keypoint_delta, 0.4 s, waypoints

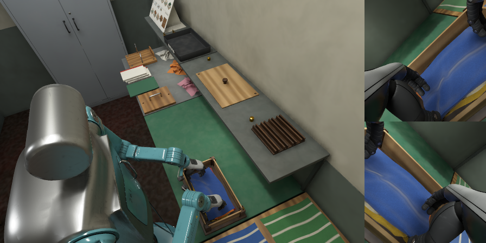R 11 987 361, -13 99 -5, 92 14 36, 58, tips 15 11 125, 21 84 126, 4 84 126. L -55 986 530, -14 99 -5, -92 -14 -36, 44, tips 15 -17 124, 21 -76 126, 4 -76 125. Base. Camera 1064, -9 73 68, 99 12 0

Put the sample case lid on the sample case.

R518352474555522520564479523t500499500i500500500m500500500 L501352516560517523560483523t500500500i500499500m500500500 B500500500
